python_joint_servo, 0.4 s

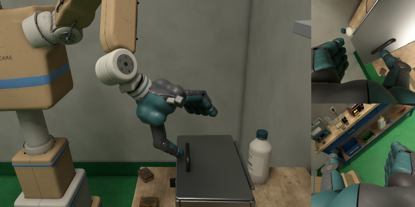R joints 34 38 63 92 -84 41, 651 -275 231, 30 81 -50, 77 -51 -37, 156, tips 0 -96 181, 43 93 184, 14 93 184, -14 93 184, -43 93 184. L joints -44 141 109 -87 63 -12, 297 653 282, -28 59 -76, 63 -48 -61, 110, tips 0 70 180, 43 -66 184, 14 -66 184, -14 -66 184, -43 -66 184. Torso joints 674. Camera 902 642 627, -91 -11 -40, -9 99 -7
right.servo_j([0.597, 0.661, 1.092, 1.614, -1.461, 0.717])
right.gripper.move(0.156)
right.move_thumb(0.000, -0.096, 0.181)
right.move_index(0.043, 0.093, 0.184)
right.move_middle(0.014, 0.093, 0.184)
right.move_ring(-0.014, 0.093, 0.184)
right.move_little(-0.043, 0.093, 0.184)
left.servo_j([-0.764, 2.469, 1.907, -1.522, 1.093, -0.203])
left.gripper.move(0.110)
left.move_thumb(0.000, 0.070, 0.180)
left.move_index(0.043, -0.066, 0.184)
left.move_middle(0.014, -0.066, 0.184)
left.move_ring(-0.014, -0.066, 0.184)
left.move_little(-0.043, -0.066, 0.184)
torso.move(0.674)

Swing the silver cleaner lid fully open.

left.servo_j([-0.799, 2.473, 1.892, -1.486, 1.095, 0.013])
left.move_thumb(0.000, 0.070, 0.181)
